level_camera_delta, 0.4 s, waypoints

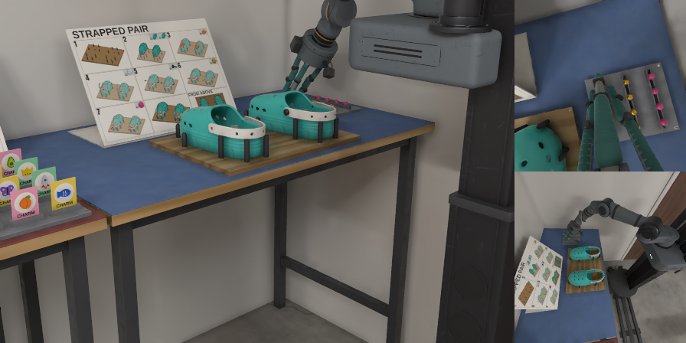R 99 395 1879, -38 82 42, 38 -28 88, 32. Base. Camera 449, 0 32 95, 100 0 0

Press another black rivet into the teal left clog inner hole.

R497505502500500500500
